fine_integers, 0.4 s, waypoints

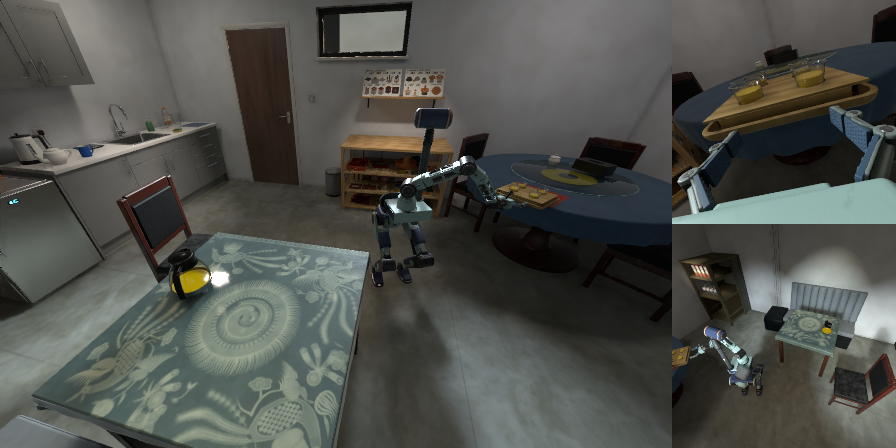R 108 762 778, -39 91 -16, 92 40 0, 138. Base. Camera 1498 -720 1579, -84 13 -52, 16 99 -1
10833,76246,77834,-9932,-15137,-8452,13770,0,0,0

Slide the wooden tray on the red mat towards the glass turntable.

9743,78739,77815,-10296,-15543,-8258,13800,3,-15,-1
